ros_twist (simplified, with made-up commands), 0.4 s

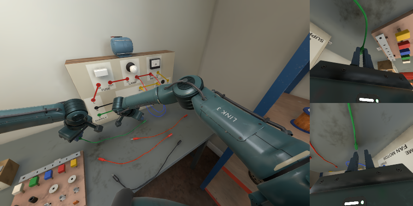R 596 -47 51, 40 -42 -81, 72 69 0, 19. L 496 254 84, 24 38 -89, -86 51 -1, 10. Base. Head -14 35. Camera 115 -20 492, 79 -20 -57, -24 -97 0

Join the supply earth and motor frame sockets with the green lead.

right_twist: {linear: {x: 0.006, y: 0.008, z: -0.017}, angular: {x: -0.02, y: 0.00, z: -0.03}}
right_gripper: {position: 0.019}
left_twist: {linear: {x: 0.001, y: 0.000, z: -0.015}, angular: {x: -0.01, y: 0.00, z: -0.02}}
left_gripper: {position: 0.000}
cmd_vel: {linear: {x: 0.000, y: 0.000}, angular: {z: 0.000}}
head: {pan: 0.00, tilt: 0.00}
